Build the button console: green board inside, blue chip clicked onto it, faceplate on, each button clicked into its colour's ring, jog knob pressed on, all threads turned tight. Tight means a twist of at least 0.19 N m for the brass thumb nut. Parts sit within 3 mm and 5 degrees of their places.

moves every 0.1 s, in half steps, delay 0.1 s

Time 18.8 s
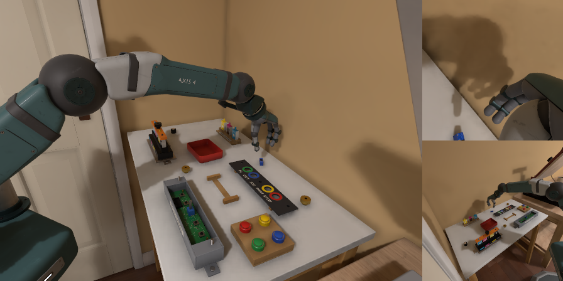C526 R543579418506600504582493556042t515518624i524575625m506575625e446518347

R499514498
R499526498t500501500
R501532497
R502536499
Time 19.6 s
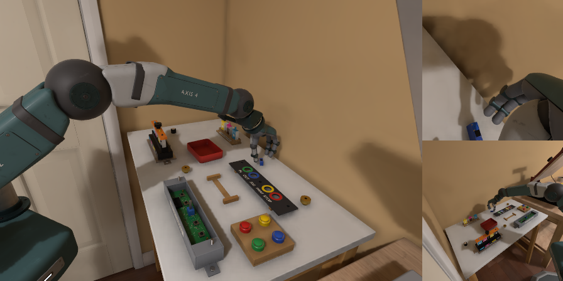C526 R543590417506600504582493556041t515519624i524575625m506574625e447520347

R500516500
R500508500
hold
hold
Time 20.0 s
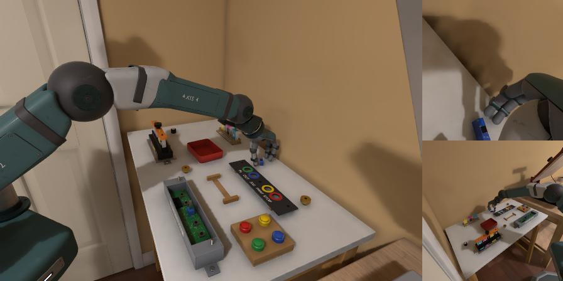C526 R543593417506600504582493556040t515519624i524575625m506574625e448521348

hold
Rt500505500i500495500m500495500
hold
Rm500495500
Rt500504500i500495500m500495500
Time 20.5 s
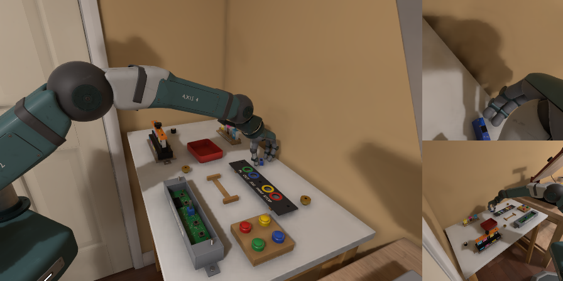C526 R543593417506600504582493556033t516523624i524570625m506570625e448521348

Rt500504500i500495500m500495500
Rt500504500m500495500
Rt499504500i500495500m500495500
Rt499504500i500495500m500495500
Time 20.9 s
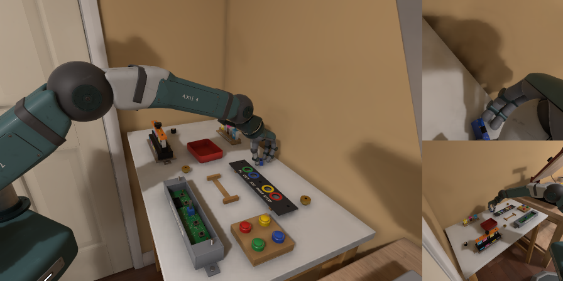C526 R543593417506600504582493556023t516527624i524565625m506565625e448521348

Rt500505500i500495500m500495500
Rt500505500i500495500m500495500
Rt500505500i500495500m500495500
Rt500505500i500495500m500495500
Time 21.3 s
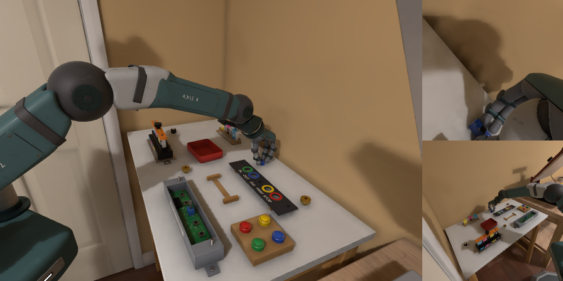C526 R543593417506600504582493556012t515532625i524560625m506559625e448521348

Rt500505500i500495500m500495500
Rt500503499i499499499m500499499
Rt501508497i499497498m500497498
Rt501513495i498495497m499495496
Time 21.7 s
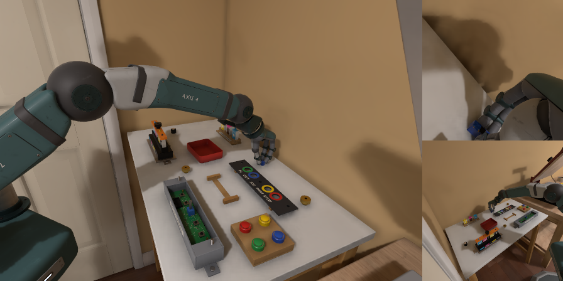C526 R543593417506600504582493556008t515534625i524557626m506556626e448521348

Rt501514495i499494498
Rm499494497
hold
Ri499493498
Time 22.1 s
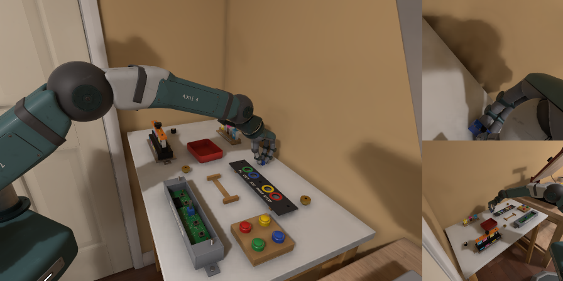C526 R543593417506600504582493556006t515535624i524557625m506556625e448521348

hold
R500482500
R500450500
R492422493498500501500
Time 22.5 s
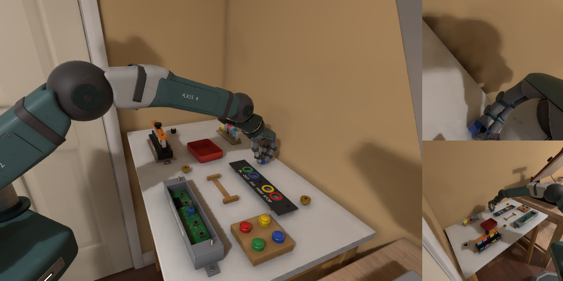C526 R543591417506600504582493556006t515535624i524557625m506556625e447520348

R475414479497500504500
R454434461497500506500
R434464445495502507500
R424488434494502510500
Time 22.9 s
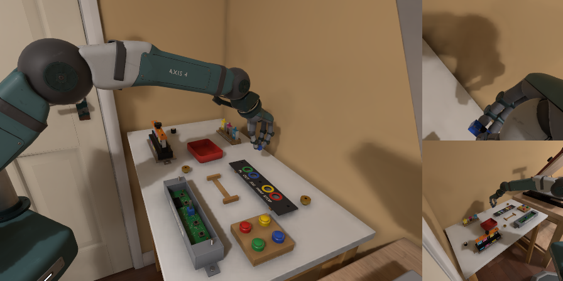C526 R537576412503600502583496556006t515535624i524557625m506556625e442512344

R421498434494502510500
R421500434494502510500
R420500432492502511500
R420500432492502511500
